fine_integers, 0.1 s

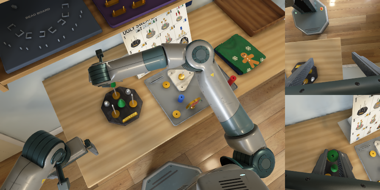R 690 18 217, 39 -24 -89, -52 -85 0, 31. L 405 298 312, 0 0 -100, 0 100 0, 128. Base. Camera 204 151 1054, 36 -22 -91, -55 -84 -1
69041,1757,21727,28239,-7940,6901,3071,40490,29832,31156,19,-31400,2,12800,0,0,0

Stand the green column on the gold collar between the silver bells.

69059,1759,20925,28238,-7931,6895,2078,40485,29816,31164,18,-31399,-5,12800,-6,-19,3
